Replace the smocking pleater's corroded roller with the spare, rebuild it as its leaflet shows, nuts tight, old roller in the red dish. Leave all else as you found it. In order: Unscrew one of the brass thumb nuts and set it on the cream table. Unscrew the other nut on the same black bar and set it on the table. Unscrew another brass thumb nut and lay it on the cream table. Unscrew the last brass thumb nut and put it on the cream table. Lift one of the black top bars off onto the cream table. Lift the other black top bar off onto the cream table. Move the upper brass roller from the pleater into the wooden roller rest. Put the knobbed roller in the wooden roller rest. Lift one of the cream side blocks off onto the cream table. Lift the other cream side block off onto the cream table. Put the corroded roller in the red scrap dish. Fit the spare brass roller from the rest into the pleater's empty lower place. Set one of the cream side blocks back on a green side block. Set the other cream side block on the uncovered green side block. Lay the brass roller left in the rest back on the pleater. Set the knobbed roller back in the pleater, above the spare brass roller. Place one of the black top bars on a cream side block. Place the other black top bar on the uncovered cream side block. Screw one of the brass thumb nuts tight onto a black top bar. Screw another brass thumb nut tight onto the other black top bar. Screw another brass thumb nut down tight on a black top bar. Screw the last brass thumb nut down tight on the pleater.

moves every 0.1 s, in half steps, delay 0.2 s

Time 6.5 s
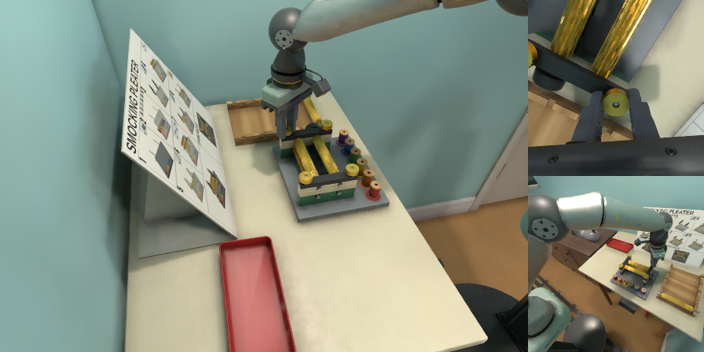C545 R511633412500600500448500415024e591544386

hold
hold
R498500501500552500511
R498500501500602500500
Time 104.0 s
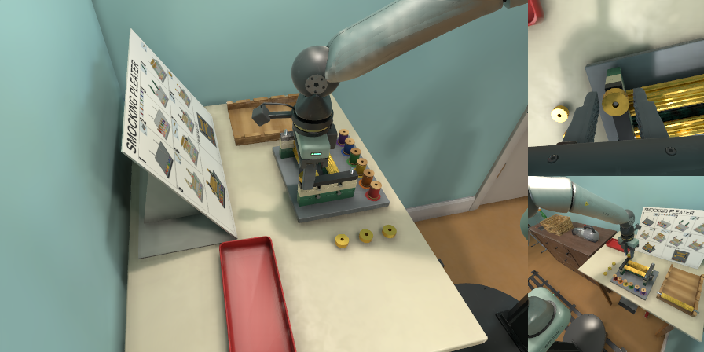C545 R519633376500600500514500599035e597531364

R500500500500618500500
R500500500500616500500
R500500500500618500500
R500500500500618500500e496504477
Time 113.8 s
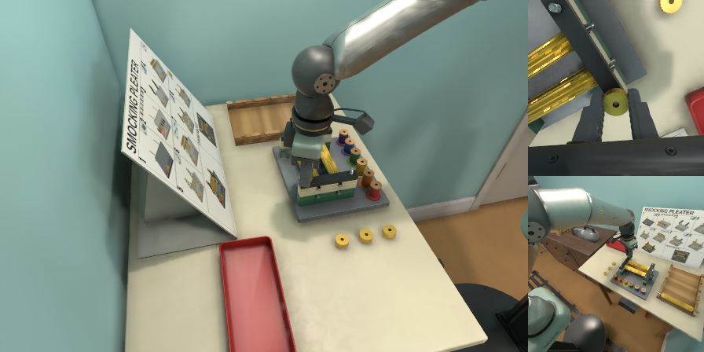C545 R519632376500600500454500411035e600536388

R500500500500618500500
R500500500500618500500
R500500500500618500500
R501500502500618500500
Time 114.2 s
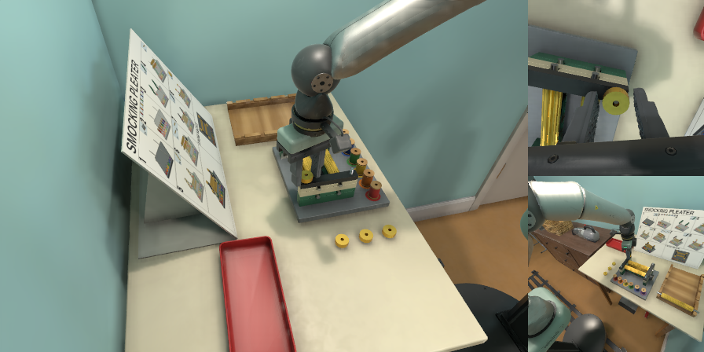C545 R519632376500600500402500481035e600533381

R500500500500618500500
R500500500500618500500
R500500500500618500500e497498476
R500500500500618500500
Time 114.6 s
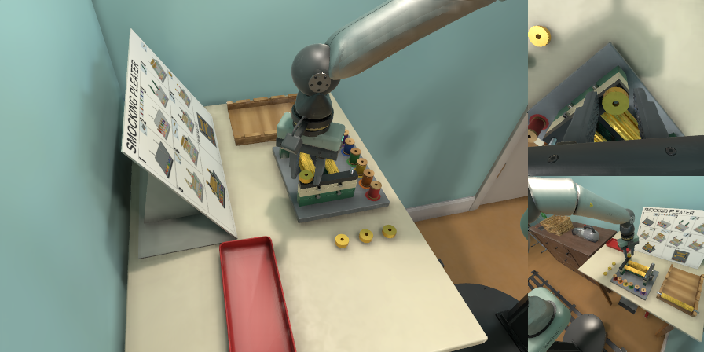C545 R519632376500600500424500565035e599531373

R500500500500616500500
R499500498500616500500
R500500500500618500500
R501500502500618500500
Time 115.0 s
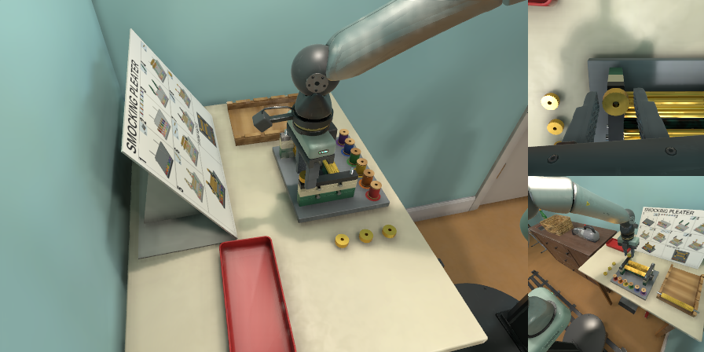C545 R519632375500600500491500600035e598531367

R502500499500618500500
R500500500500618500500
R500500500500618500500
R500500500500618500500
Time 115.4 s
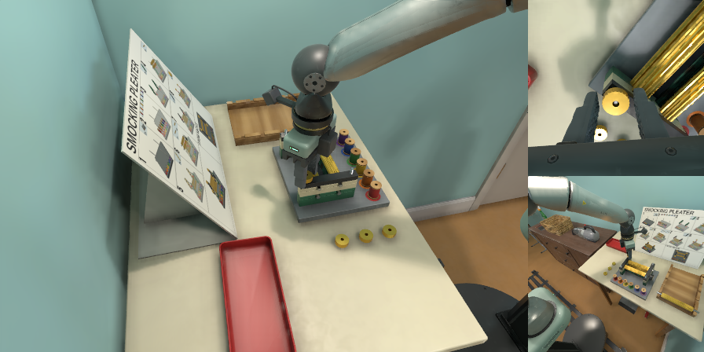C545 R519632376500600500573500568035e597531360

R500500500500618500500
R500500500500618500500
R500500500500618500500
R500502500500616500500
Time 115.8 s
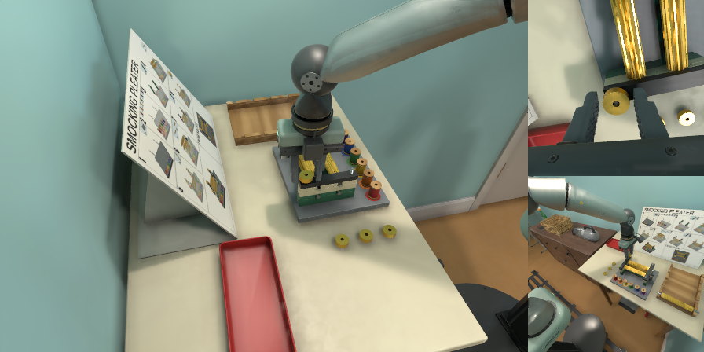C545 R519632376500600500597500474035e596532352

R500500500500600500465
R500500500500518500500
R500500500501430502500
R500500500500390500500
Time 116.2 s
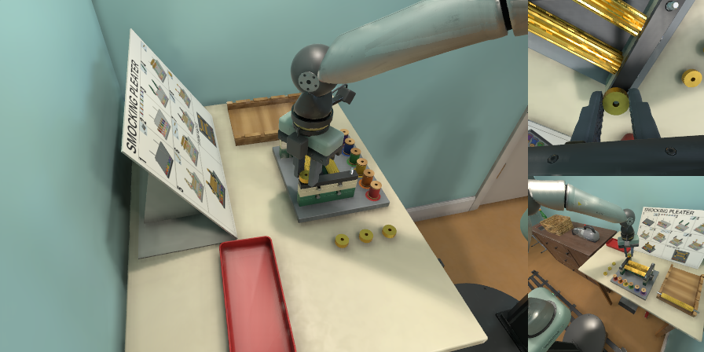C545 R519632376500600500575500434025e595533348

R500500500500382500500
R500500500500382500500
R500500500500382500500
R500500500500382500500
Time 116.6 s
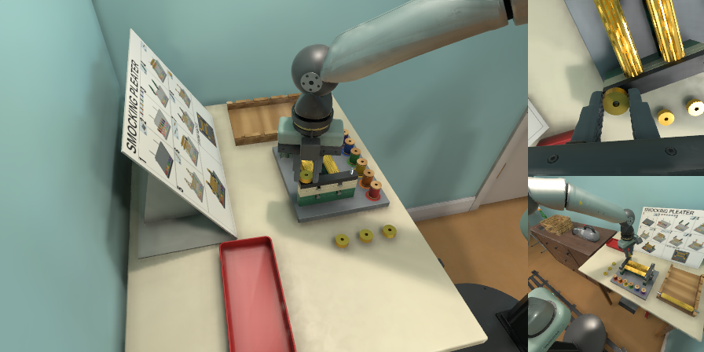C545 R519632376500600500597500525025e596531354

R500500500500382500500
R500500500500382500500
R500500500500382500500
R500500500500382500500
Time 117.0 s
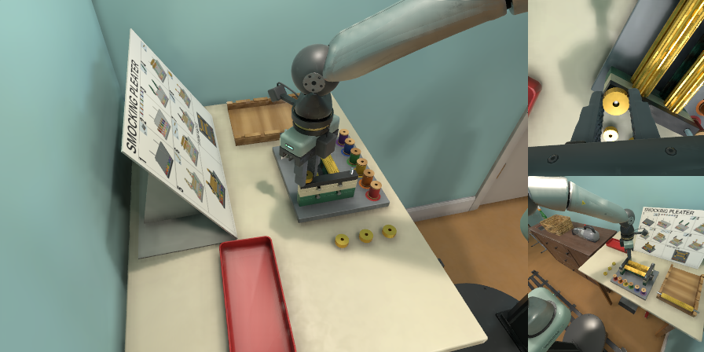C545 R519632376500600500541500591025e597531361

R500500500500382500500
R500500500500382500500
R500500500500382500500e505502539
R500500500500382500500
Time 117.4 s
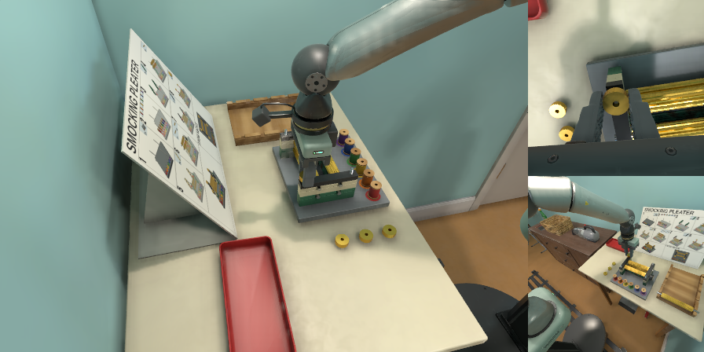C545 R519632376500600500464500593025e598531368

R500500500500382500500
R500500500500382500500
R500498500500382500500
R500498500500382500500
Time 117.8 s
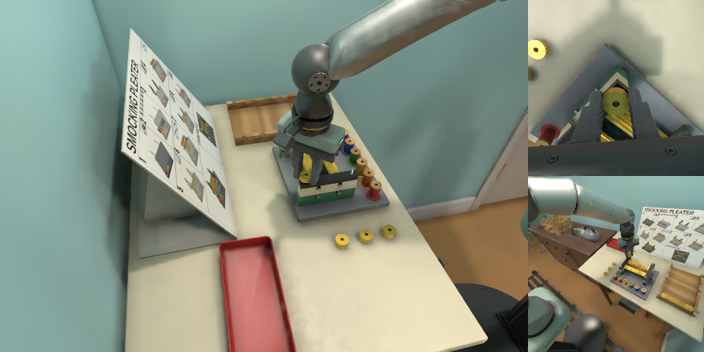C545 R519632376500600500405500530025e599532376

R500498500500382500500
R500498500500382500500
R500498500500382500500
R500498500500382500500
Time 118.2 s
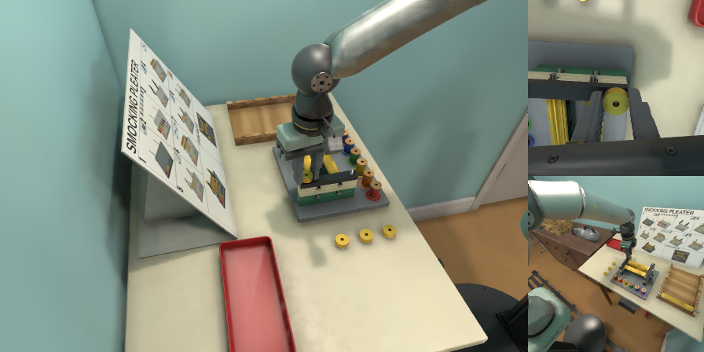C545 R519632376500600500424500435025e600534384

R500498500500390500500
R500498500500432500500
hold
hold
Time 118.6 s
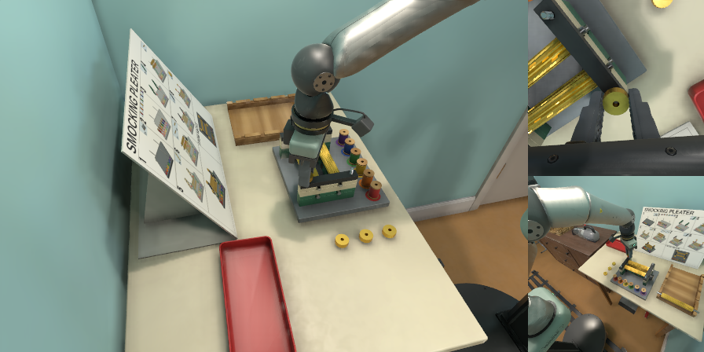C545 R519632376500600500478500402025e600537390

R500498500500500500500
hold
R500498500500508500510
R500500500500550500500
R500502500500594500500
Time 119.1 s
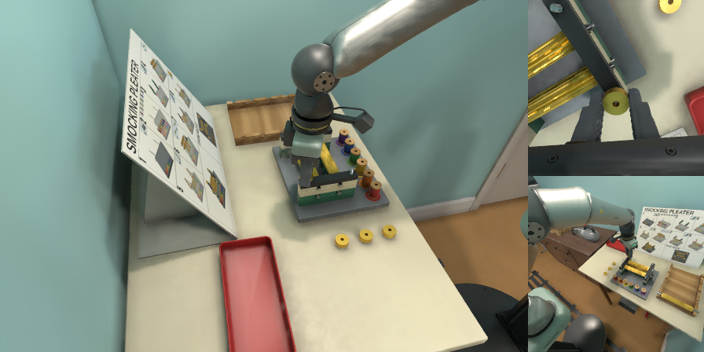C545 R519632376500600500471500404035e600536390

R500502500500614500500
R500500500500618500500
R500500500500618500500
R500498500500618500500e499492470
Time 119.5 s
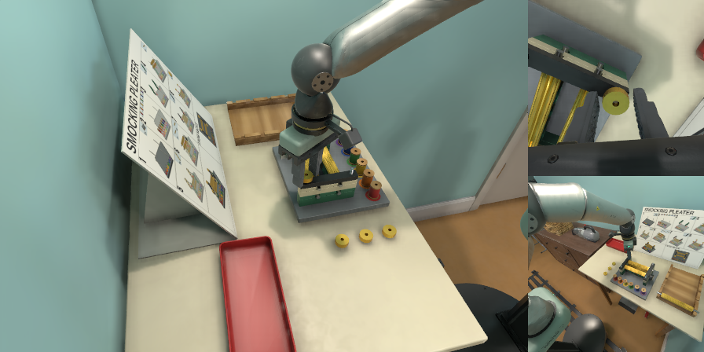C545 R519632376500600500409500459035e600534383

R500500500500618500500
R500500500500618500500
R502500499500618500500
R500500500500618500500
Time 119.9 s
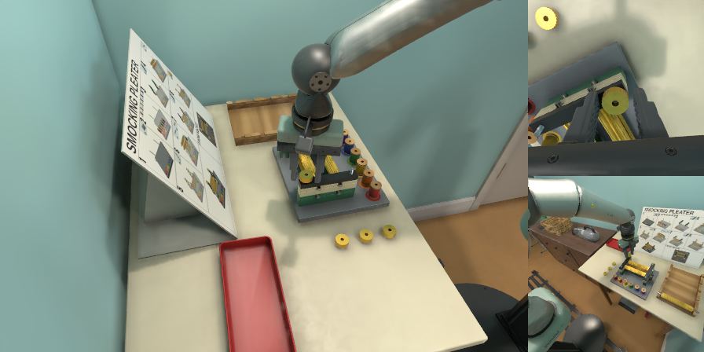C545 R519632376500600500407500536035e599532376

R500500500499618498500
R500500500499618498500
R500500500500616500500
R500500500500616500500
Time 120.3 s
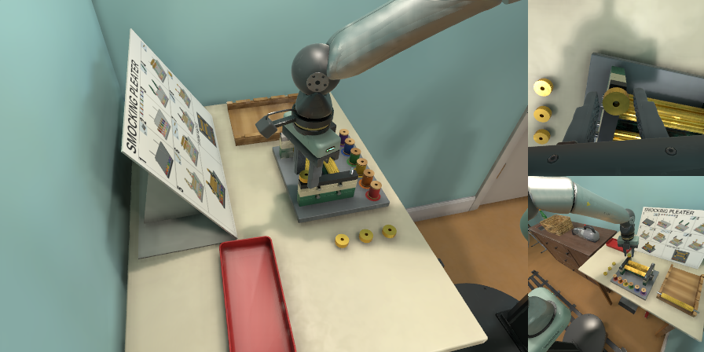C545 R519632376500600500481500598035e598531368

R500500500500618500500
R500500500500618500500
R500500500500618500500
R500500500500618500500
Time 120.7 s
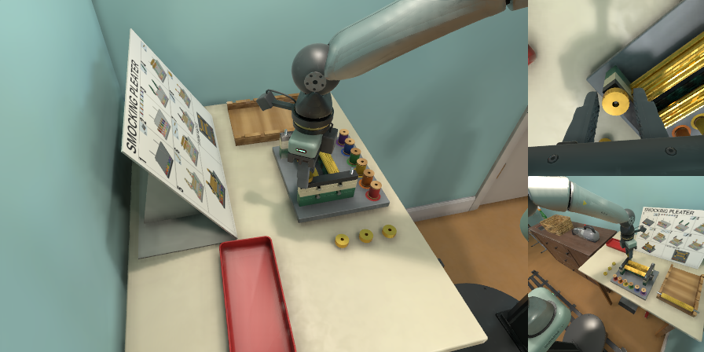C545 R519632376499600500565500576035e597531361

R500500500499618498500
R500500500499618498500
R500500500500618500500
R500500500500616500500e495504473
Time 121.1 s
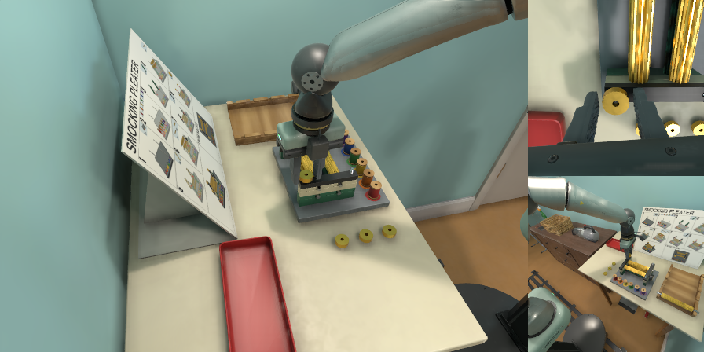C545 R519632376500600500600500507035e596532354

R500502500500616500500
R500502500500602500465
R501500497500518500500
R500498500500428500500
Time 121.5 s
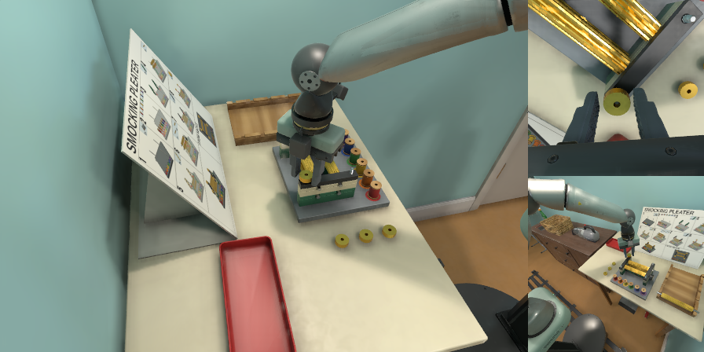C545 R519632375500600500571500429025e595533348

R500498500500388500500
R500498500500382500500
R500498500500382500500
R500498500500382500500
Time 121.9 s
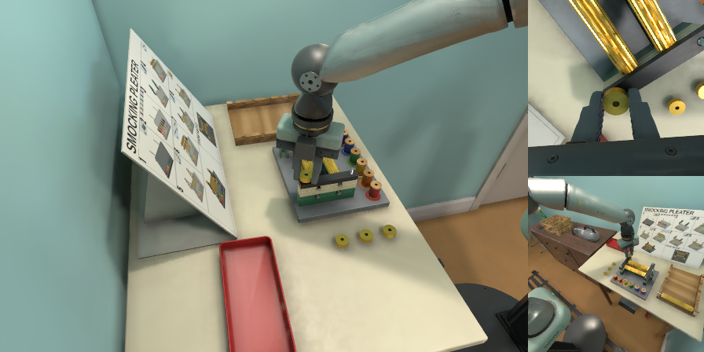C545 R519632375500600500600500492024e596532353

R500496500501382502500
R500496500501382502500
R500496500500382500500
R500496500500382500500
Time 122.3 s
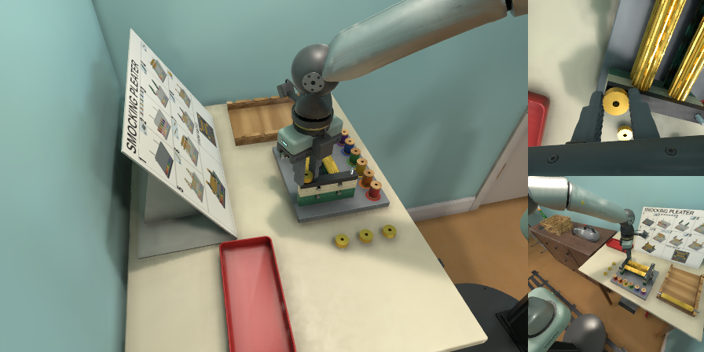C545 R519632376500600500568500573024e597531360

R500496500500382500500
R500496500500382500500
R500496500500382500500
R500496500500382500500
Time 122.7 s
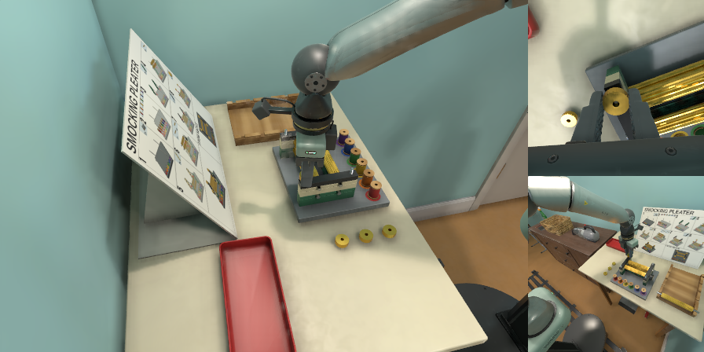C545 R519632376500600500474500597024e598531367

R500496500500382500500e507504540
R500494500500382500500
R500494500500382500500
R500494500500384500500
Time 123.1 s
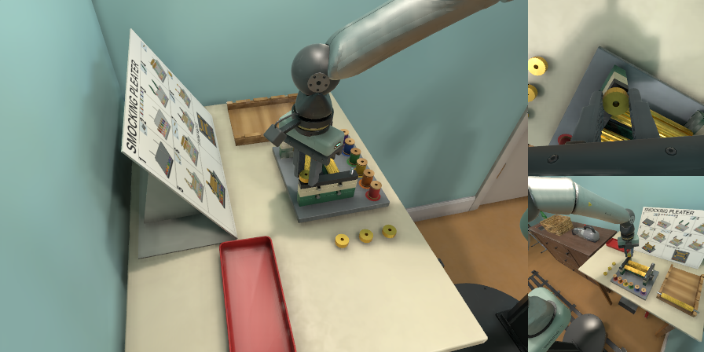C545 R519632376500600500413500550024e599532375

R500494500500382500500
R500494500500382500500
R500494500500382500500
R500494500500382500500
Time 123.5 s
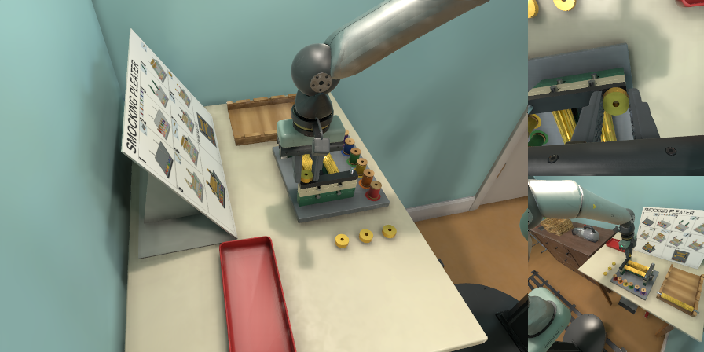C545 R519632376500600500411500454024e600533382

R500496500500382500500
R500502500499392498500
R502502499499432498500
R502500499500476500500
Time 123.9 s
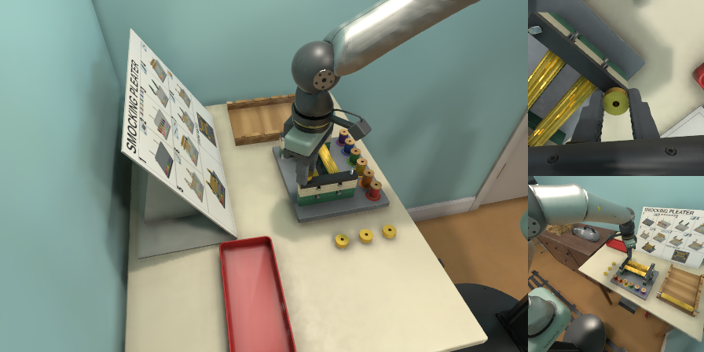C545 R519631376500600500468500405024e600536389

hold
R500500500
hold
hold
hold
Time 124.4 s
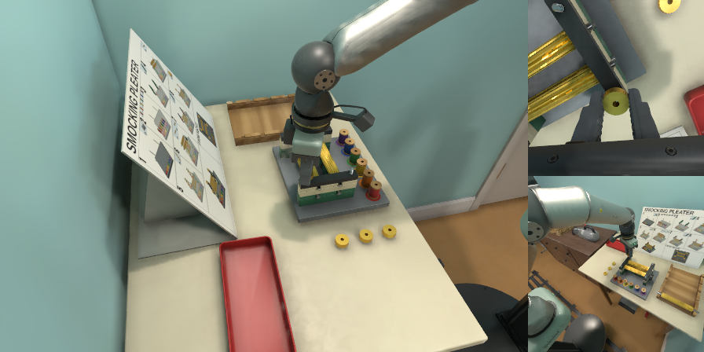C545 R519631376500600500478500402024e601536390

R500502500
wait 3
R500488500
R500474500500506500500
R501466495500536500500
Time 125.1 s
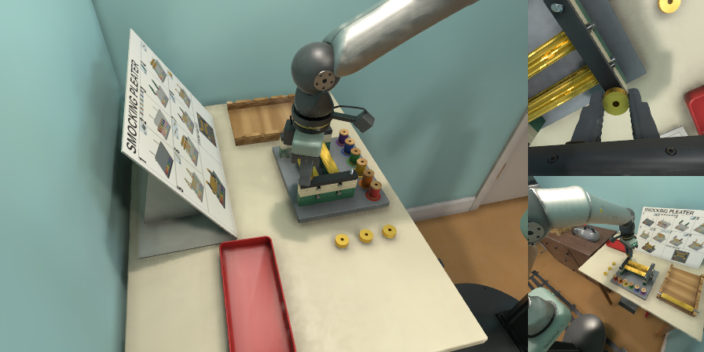C545 R519630376500600500478500402024e601536389

R503466489500568500500
R504474479500586500500
R507482468500594500500
R508492458500596500500
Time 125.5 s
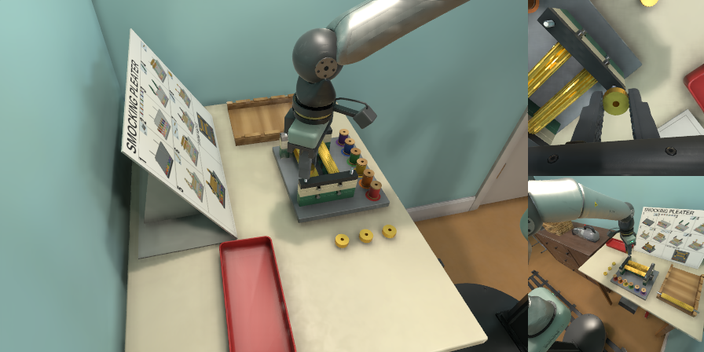C545 R519624374500600500445500416024e603532384

R509500453500598500500
R507510454500598500500
R508518458500598500500
R506528464500598500500
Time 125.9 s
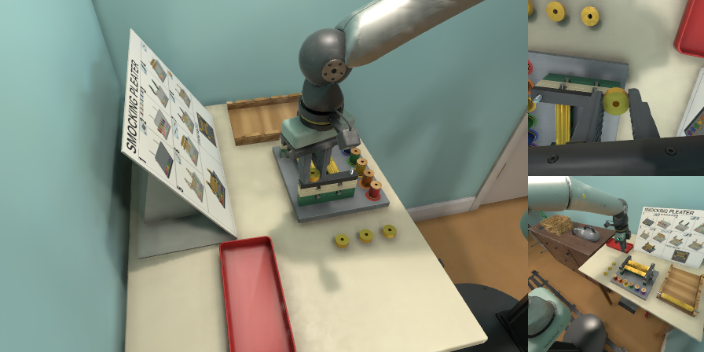C545 R521624363500600500401500484024e603528374

R507536468499596498500
R506542471499596498500
R507544473500598500500
R505544474500598500500e484508470
